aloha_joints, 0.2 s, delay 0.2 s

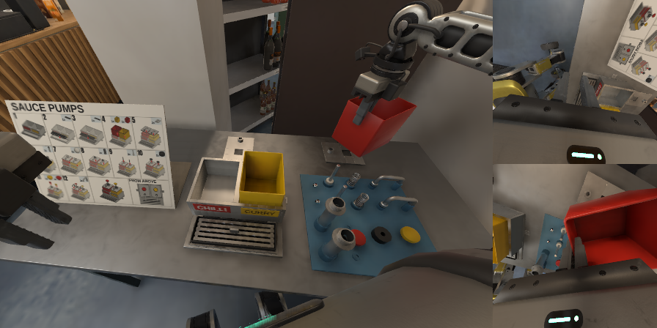R joints 101 76 -95 95 -87 95 7, 418 -436 982, 0 0 -100, 20 -98 0, 3. L joints 116 62 -95 138 -69 93 -36, 280 200 1031, 0 0 -100, 92 -38 0, 22. Torso joints 397. Base. Head -17 49. Camera 115 -23 1267, 63 -19 -75, -29 -96 0
[2.017, 1.076, -1.655, 2.404, -1.196, 1.622, -0.636, 0.20, 1.757, 1.331, -1.663, 1.650, -1.521, 1.656, 0.113, 0.02, 0.397, 0.000, 0.000, 0.000, -0.299, 0.851]

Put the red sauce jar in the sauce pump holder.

[2.020, 1.077, -1.652, 2.403, -1.192, 1.625, -0.637, 0.20, 1.807, 1.148, -1.646, 1.815, -1.442, 1.691, 0.212, 0.00, 0.396, 0.000, 0.000, 0.000, -0.300, 0.850]
